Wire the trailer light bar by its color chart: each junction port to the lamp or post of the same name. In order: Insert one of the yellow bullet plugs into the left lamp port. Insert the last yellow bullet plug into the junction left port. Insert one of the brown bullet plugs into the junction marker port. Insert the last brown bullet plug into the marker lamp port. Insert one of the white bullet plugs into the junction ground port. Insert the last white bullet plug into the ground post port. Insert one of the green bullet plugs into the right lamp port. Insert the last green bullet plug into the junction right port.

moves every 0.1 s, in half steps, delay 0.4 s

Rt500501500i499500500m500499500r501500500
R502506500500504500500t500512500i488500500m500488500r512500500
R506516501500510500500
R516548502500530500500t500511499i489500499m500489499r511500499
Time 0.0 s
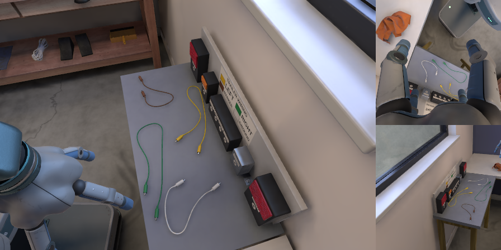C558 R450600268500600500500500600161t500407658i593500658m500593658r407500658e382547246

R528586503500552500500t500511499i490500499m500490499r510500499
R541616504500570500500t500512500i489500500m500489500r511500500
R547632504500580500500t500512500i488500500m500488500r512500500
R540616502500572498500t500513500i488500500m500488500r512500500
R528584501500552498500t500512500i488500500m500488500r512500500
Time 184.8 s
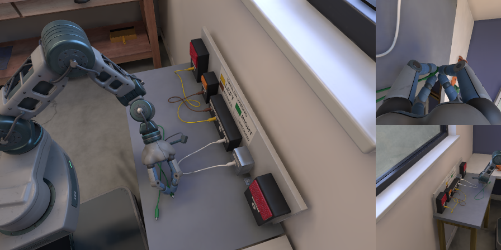C558 R488670295537555426455441433011t500481657i513500655m500511654r481500657e433579347

R548496473500450496500t500512494i490500494m500490494r518500490
R536500481502462498500e527474385
R536500481502464498500m500491495
R540496480502464496500e497512380
R558494475502452496500e487538381
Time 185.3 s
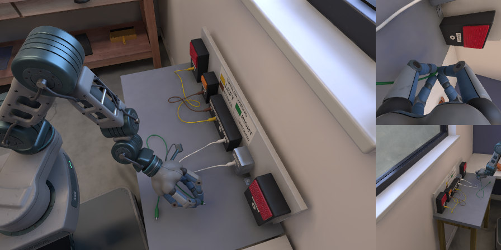C558 R509668286576554463504440420008t500482657i511500653m500509653r482500656e438567322

R571494469502436496500e493558378
R575492467501434494500e510558395
R570496475502444496500e529554421
R562500492502462498500e536540454
R557500505502480498500e533530485
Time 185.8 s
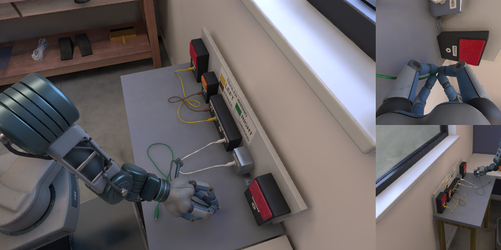C558 R521668281585553493532439427008t500482657i511500653m500509653r482500656e441567293

R547500510t500511495i491500495m500492495r517500491e530518499
R535500511m500493496r516500492e523508506
R521500506t500508496i495500497m500496498r513500494
Rt500504498i501500500m500501501r507500497
R502500500
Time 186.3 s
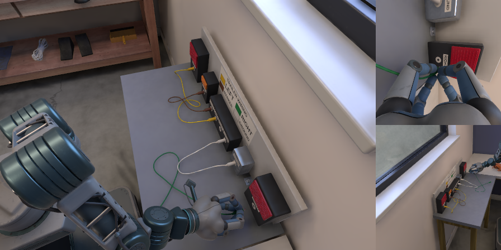C558 R538667279583550524554439442008t500482657i511500653m500509653r482500656e448579277

hold
hold
hold
R500510504500502502500
R501520506500506502500
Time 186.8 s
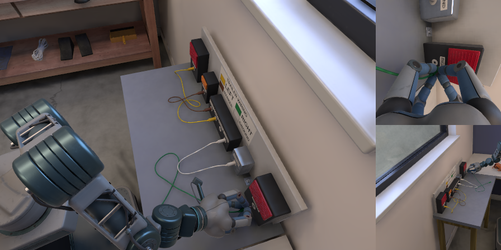C558 R542667280583550524554439442010t500481657i513500654m500510654r481500657e451580278

R505526510500508502500
R509526509498508502500
R511518507
R511510505500504500500
R510504503
R510500503
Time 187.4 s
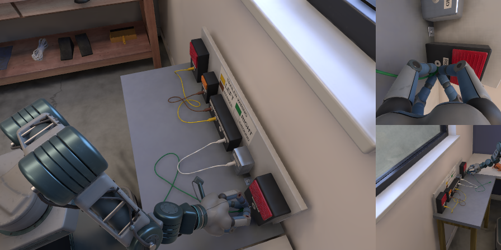C558 R543671281583551521552439440010t500481657i513500654m500510654r481500657e453581279

R508498501
hold
R504500502t500506498i497500499m500499499r509500496
R506502503t500507497i495500498m500497498r511500495
Rt500509496i494500497m500495497r513500494
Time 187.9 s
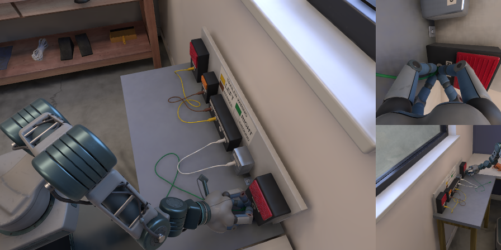C558 R546674282584551519551440439010t500481657i513500654m500510654r481500657e455583281

R504500502500500500500t500510495i492500496m500493496r514500493
Rt500511495i491500495m500492495r516500492
Rt500512494i490500494m500491494r518500490
Rt500514493i486500492m500487492r522500488
R502498500t500520488i478500485m500479485r530500480
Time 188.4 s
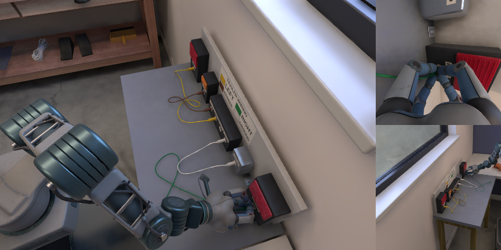C558 R546674282584552519551440439010t500481657i512500654m500510653r481500657e456583281

Rt500521488i477500484m500478484r531500479
Rr531500479
R504500502
R508500501
R510500501
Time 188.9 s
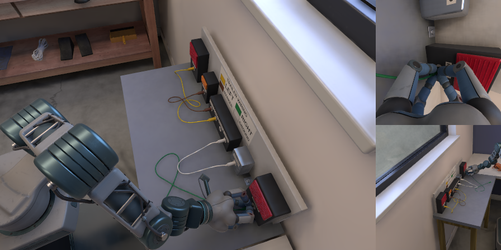C558 R546674282583552519551440439007t500482656i510500653m500508652r482500656e456583281

R510498503
R512498503
R512498503
R510500503
R504500502
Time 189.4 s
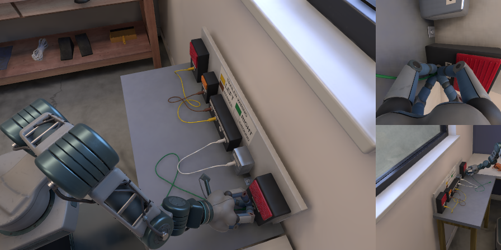C558 R547674282583552519551440439006t500483656i510500653m500507652r483500656e456583281

R504500500
hold
hold
R500500500t500511495i488500493m500489493r517500491
R498498498t500501500i499500500m500499500r499500500
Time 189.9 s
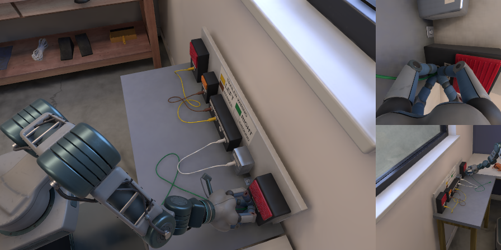C558 R548674283583552519551440439006t500483656i510500653m500507652r483500656e457583282

Rt500498500i502500500m500502500r498500500
R496498498t500496500i504500500m500504500r497500500
R492490497r498500499
R484478496t500499499
R473466494500502500500t500500499
R463458495500510502500t500499500i504500501m500506502r499500500
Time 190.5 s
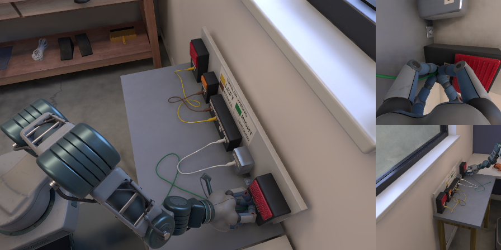C558 R548673283584552519551440439011t500480657i513500654m500510653r479500657e456583282

R452462502500526502500t500498501i507500503m500509503r499500501
R442472507500542504500i507500503m500510503r498500501
R437486514501554506500t500498501i506500503m500507503
R439498518499560506500m500505502r499500501
R440502520498562504500r499500501
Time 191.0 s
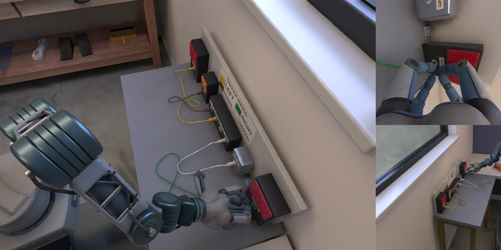C558 R541666281584552514548440436018t500478656i517500654m500515654r478500656e450576283

R439496518498564504500
R441492518498566502500i501500500
R437492518498576502500
R428494521500586504500
R420494524502590502500
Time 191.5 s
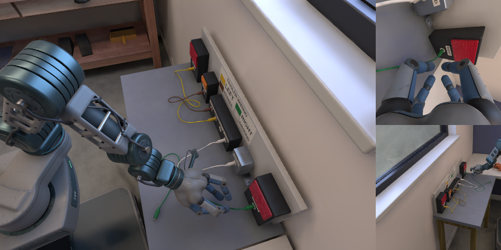C558 R524664284578557473514442420029t500476657i523500657m500524657r476500657e441563308

R418498522502592502500
R418510522502592504500
R420524522504590504500e544562536
R423536519504582502500e550562521
R429544513502572500500
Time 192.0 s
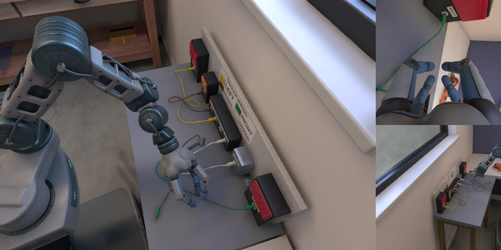C558 R504663288540560430458444429030t500476657i524500657m500524657r476500658e438569335

R444544505502554500500
R460536498502534502500
R473524492502518502500
R485516491
R491510495500502500500
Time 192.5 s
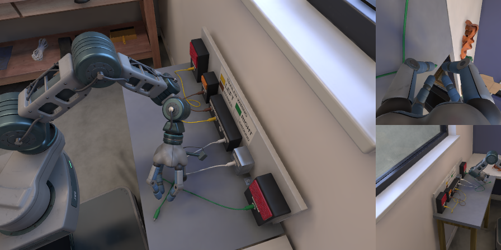C558 R482671292483562424421445472030t500476657i524500657m500524657r476500658e448583343

hold
hold
hold
hold
R498504474
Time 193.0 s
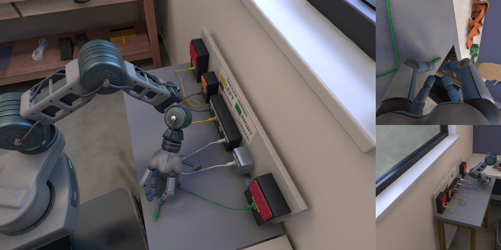C558 R476676291474563427419445481030t500476657i524500657m500524657r476500658e451587341

R495508448
R495516444
R496520458
R498522476
R499518490
R500512498
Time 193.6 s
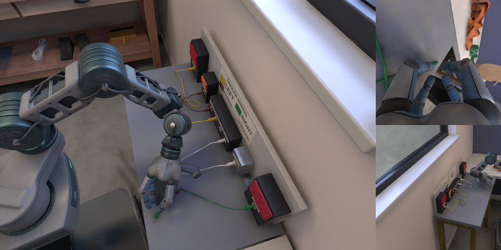C558 R476677284474563427419445482030t500476657i524500657m500524657r476500658e452587338

hold
R500502500
hold
Rt500504500i495500500m500496500r504500500
R500502502
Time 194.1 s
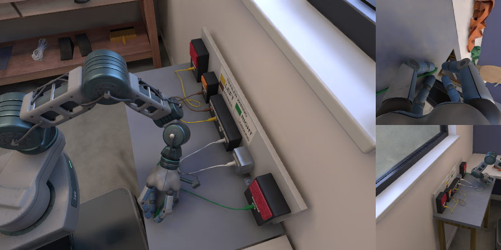C558 R475681280474563427419445482029t500476657i524500657m500524657r477500657e454589335

R500504504i495500500m500496500r504500500
Rt500503500i496500500m500496500r503500500
Rt500501500i497500499m500498499r503500499
R502502500
Rt500501499
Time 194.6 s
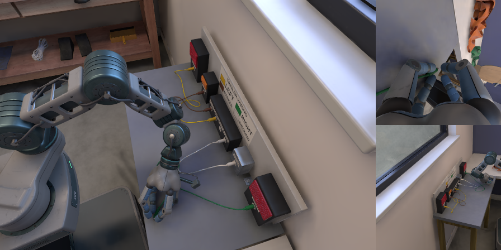C558 R475682280474563427419445481023t500480657i520500657m500521657r480500657e454589335

R500502500
R500502500500498500500
R502502498500492500500
R506502495500484500500
R511502489500468500500
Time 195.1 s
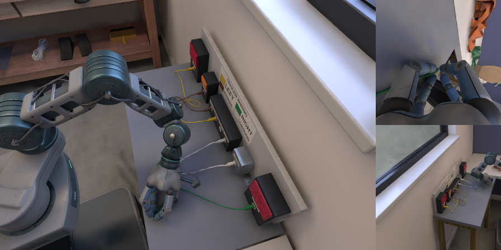C558 R475682280474563427419445482019t500481657i517500657m500519656r481500657e454589335

R515502485500454500500
R516502482502446500500
R520502482500442500500
R523502484500442498500
R525502486500442498500e466480477
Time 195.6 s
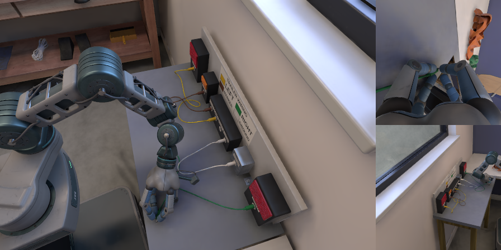C558 R477682278487563423423445468019t500481656i517500656m500519656r481500657e451587336

R527502487500442500500e471480469
R529502489500442500500
R531502493500442500500
R534502499502442500500
R537504507502442500500
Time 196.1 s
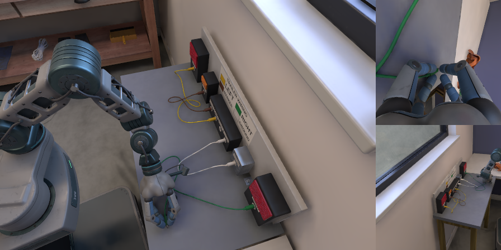C558 R484682274527563427450445433019t500481656i517500656m500519656r481500657e441580332

R540504516500442498500
R539504529500446498500
R537504535502452500500e494486436
R529502527502464500500
R518502518502478498500
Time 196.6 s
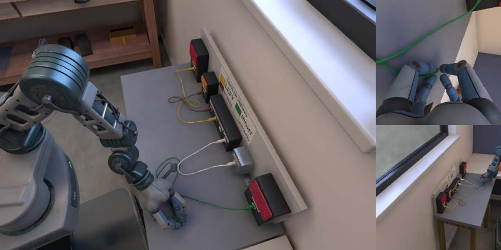C558 R494682275560564451491445417018t500481656i517500656m500519656r481500657e438574319

R511502511502488498500
R507502507
hold
hold
hold
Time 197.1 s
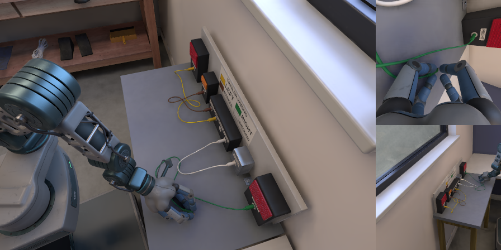C558 R501682282573563473517445418019t500481657i517500656m500519656r481500657e437571307

R500494502
R500486502
R502484504
R507488509
R512494521
